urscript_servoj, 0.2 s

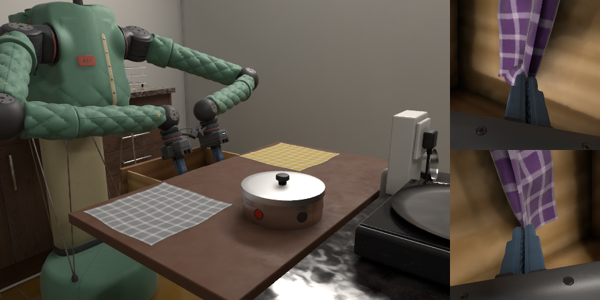R joints 69 31 -97 120 45 -84 3, 625 3 726, 35 0 -94, 94 0 35, 2. L joints 60 53 -87 126 43 -79 -13, 626 190 726, 34 0 -94, -94 0 -34, 2. Torso joints 621. Base. Camera 1535 -809 1146, -64 72 -26, 75 66 -2
servoj([1.2115, 0.5473, -1.6965, 2.0893, 0.7832, -1.4745, 0.0578]) # right
rq_move(249) # right
servoj([1.0471, 0.9306, -1.5102, 2.2029, 0.7570, -1.3764, -0.2354]) # left
rq_move(249) # left
set_torso([0.621])
set_base([0.000, 0.000, 0.0000])

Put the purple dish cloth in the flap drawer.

servoj([1.2096, 0.5477, -1.6981, 2.0930, 0.7795, -1.4763, 0.0614]) # right
rq_move(248) # right
servoj([1.0540, 0.9316, -1.5226, 2.2065, 0.7538, -1.3732, -0.2275]) # left
rq_move(248) # left
set_base([0.000, 0.000, 0.0001])
